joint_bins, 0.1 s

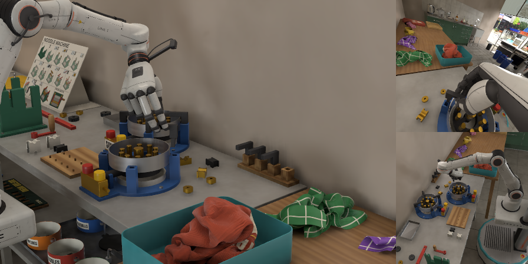R joints -6 27 83 -75 119 116, 607 -108 981, 16 -27 -95, -76 -65 6, 8, tips 21 50 176, 34 79 178, 9 80 177, -14 61 79, -31 60 73. Torso joints 437. Base. Camera -455 -1437 1513, 64 70 -31, 74 -68 -1

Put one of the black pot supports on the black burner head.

127 126 133 131 121 137 0 128 128 128 128 128 128 128 128 128 128 128 128 128 128 128 128 128 128 128
